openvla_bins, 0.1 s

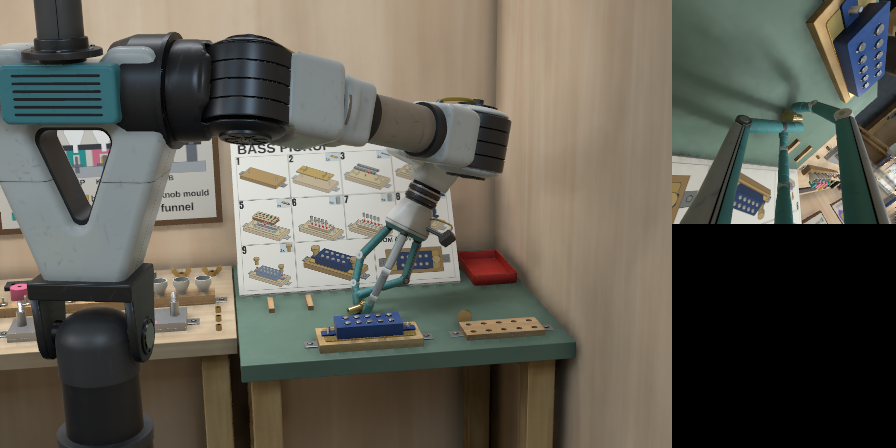R 57 146 1839, -44 90 5, -81 -37 -46, 32, tips 0 27 181, 17 9 200, -18 10 200. Base. Camera 653, -3 -96 -27

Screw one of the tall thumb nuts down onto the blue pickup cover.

128 128 128 128 128 128 24 128 128 128 127 128 128 129 129 128 128 128 128
